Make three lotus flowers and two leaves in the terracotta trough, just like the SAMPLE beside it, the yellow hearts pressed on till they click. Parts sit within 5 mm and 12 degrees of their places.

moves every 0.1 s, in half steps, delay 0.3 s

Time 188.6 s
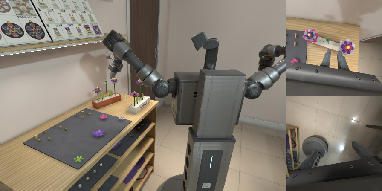C523 R719622567500600500600500499110e728537507 L437610594464590524558501581025e455532520

L467536385487470498504e492500448
L466540389487472498500e490508453
L462540390487472498504e495504456
L462542390487472498500e493506458
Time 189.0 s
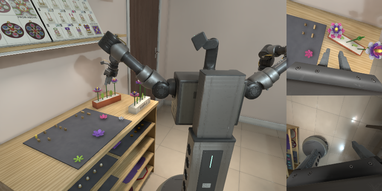C523 R719622567500600500600500499110e728537507 L431616571463592510541506591032e452532507

L462540390487472500503e497502463
L465540392487472500500e496506468
L465540392486472502504
L467540391486472502500
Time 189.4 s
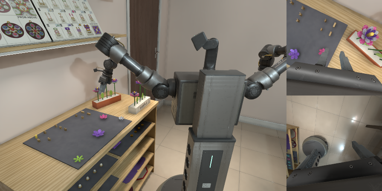C523 R719622567500600500600500499110e728537507 L423624548465593495523513596039e450534497

L467540391488472502503
L468538390489474504500
L470538390489474505504
L474538389489474505500
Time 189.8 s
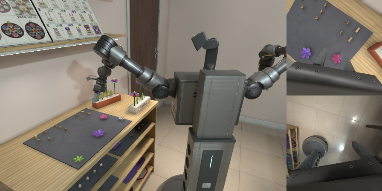C523 R719622567500600500600500499110e728537507 L416632526466592480503522597046e448536490

L475536391492474507504
L478534388492476509500
L484532386494478508503
L490528386499480509500
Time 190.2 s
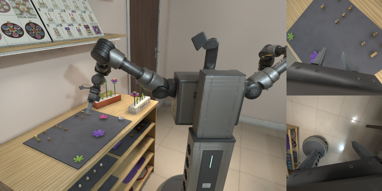C523 R719622567500600500600500499110e728537507 L409641501469589467482529594054e446540481

L494524387501480510500
L503518386505482511500
L507514387507484510500
L513510387512486511500
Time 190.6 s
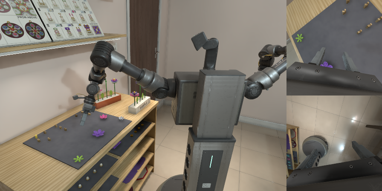C523 R719622567500600500600500499110e728537507 L406647480469587461468529590057e447542473

L518506390514488510500
L522504401514490510500e566492417
L522504416513492509500e545458490
L520504423513492509500e521436548
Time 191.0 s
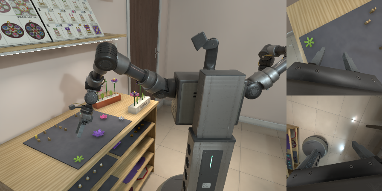C523 R719622567500600500600500499110e728537507 L408650457467587463456521588057e454542457

L521500418515492508500e511446555
L523504418517494509500e508474525
L517510434513496509500e499498504
L510518459508498506500e489510499
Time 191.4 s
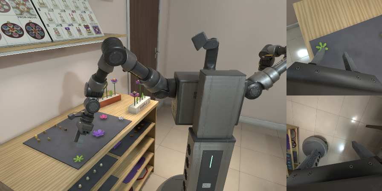C523 R719622567500600500600500498110e728537507 L412651439463588469450510586057e464535452

L504516486
L500506500502500499500
hold
hold
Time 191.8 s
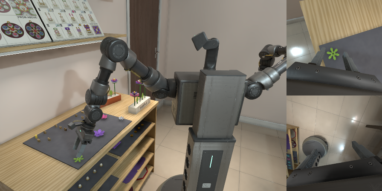C523 R719622567500600500600500499110e728537507 L416654427460588475447500585057e463533455

L500502500
L498520501e478514511
L499538502500498500500e461528516
L501544502e463534509
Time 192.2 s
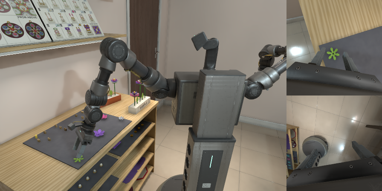C523 R719622567500600500600500499110e728537507 L416654427460588476447500585057e463533455

L501538502
L500522500
L502508499
hold
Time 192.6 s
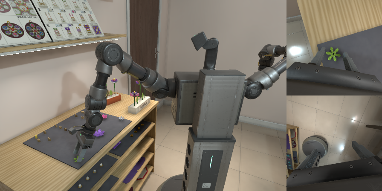C523 R719622567500600500600500499110e728537507 L415661428461588475447500585057e458538457

L500500500500500500497
hold
hold
L500500500500500500497
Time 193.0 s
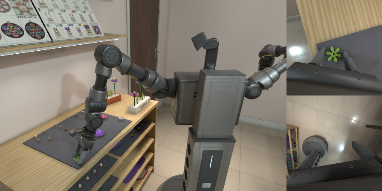C523 R719622567500600500600500499110e728537507 L416662428460588475447500584057e456540456

hold
L500500500500500500497
hold
hold
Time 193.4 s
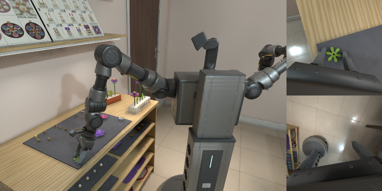C523 R719622567500600500600500499110e728537507 L416662428461588475446500584051e456540456

L500500500500500500497
hold
L500496500
L500478500500500500497
L497458505500502500500
L493446531502508499500e512456546
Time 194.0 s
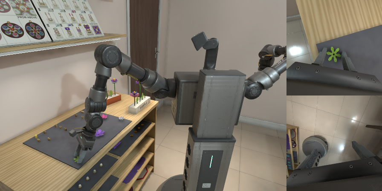C523 R719622567500600500600500499110e728537507 L416662428461588475446500584047e456540456

L486446565504516499500e503454572
L479460594503522497497e489466587
L473480611505526496496e484480584
L473492617507530496508e488488569
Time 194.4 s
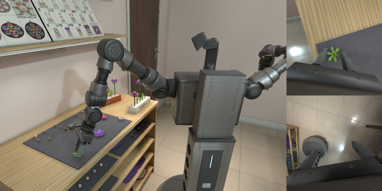C523 R719622567500600500600500499110e728537507 L415654432460589477450499586045e459534460

L477498616508530498508
L478496618506528500500
L480498619506528500500
L483500620506528500500
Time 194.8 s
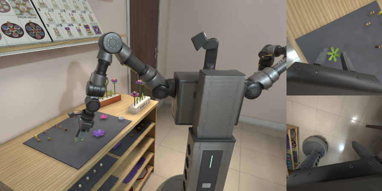C523 R719622567500600500600500499110e728537507 L410650454459590488467498594043e457529477

L485500620506528500500
L486500619506528500500
L493500619506528500500
L497500620504528501500
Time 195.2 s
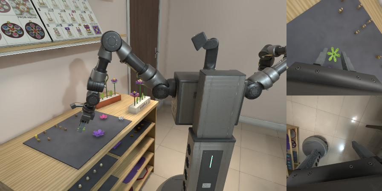C523 R719622567500600500600500499110e728537507 L406650478458591500486494599043e456528486

L501498619502528501500
L505494620502528501508
L509488619502528501500
L515480617503528503500
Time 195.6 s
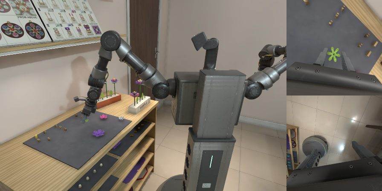C523 R719622567500600500600500499110e728537507 L405650503459590511505491599043e455527494

L520474613503526503500
L527468609501526504500e521482529
L532460605499526502500e518484503
L535452600499524502500e513486479
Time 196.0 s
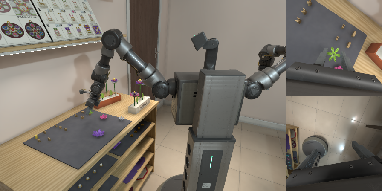C523 R719622567500600500600500499110e728537507 L407647527460590520525490596042e457526503

L538446595499522502500e508490470
L541440592499522502500e504494474
L542436590497522503500e502498479
L545434586497522505500e497502484
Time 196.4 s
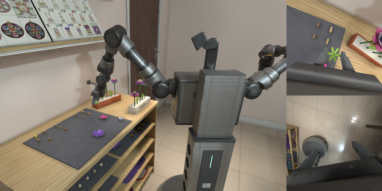C523 R719622567500600500600500499110e728537507 L414638548462589526541491591042e460523505

L548432581497520505500e496504493
L547428580497520503500e494506502
L547428578497520503500e491508511
L546430576497518503500e489512518
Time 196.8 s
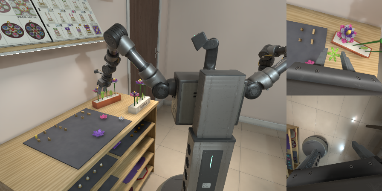C523 R719622567500600500600500499110e728537507 L423625566464588530555495583042e461522500

L542436569497516503500e487514527
L525456555497512503500e485518527
L508480539499508502500e483518526
L498496521e488514516
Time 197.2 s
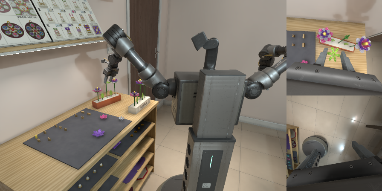C523 R719622567500600500600500499110e728536507 L433611581466588532566498575042e459523502

Le494506506
hold
hold
hold
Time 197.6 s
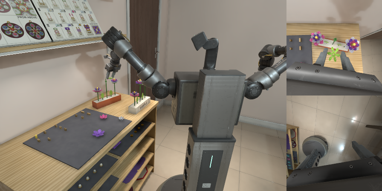C523 R719622567500600500600500499110e728537507 L435607588466588532569500572042e457527507

L483500514e488514510
L468500526e479526521
L459504536e482526531
L457504536
